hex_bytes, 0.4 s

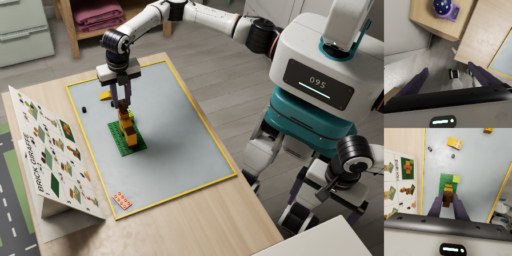R -174 1021 939, 0 100 0, 90 0 43, 31. L 369 908 483, 0 100 0, -81 0 58, 128. Base. Camera 1193, 5 77 63, 100 -6 0

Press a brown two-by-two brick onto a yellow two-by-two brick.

8057FD844800800800D8A800800800800800800000800800800
